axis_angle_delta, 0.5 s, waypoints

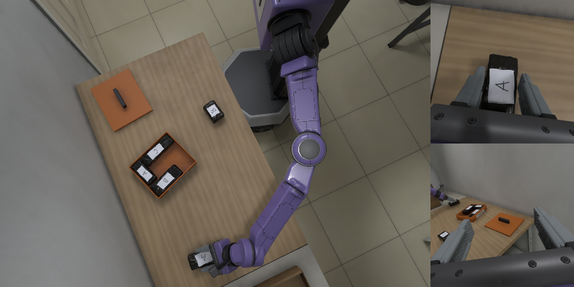R 498 -143 292, 45 89 -9, 89 -45 2, 94. L 404 829 57, 69 13 -71, 19 -98 0, 52. Base. Camera 345 643 1118, -3 -18 -98, -99 12 0

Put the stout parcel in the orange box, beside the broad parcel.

right position: 0.0 -0.1 0.0
left position: 1.5 -10.7 5.6; rotation: 0.02 -0.01 -1.00 19.2; gripper: 4.6
base: 0.0 0.0 0.0
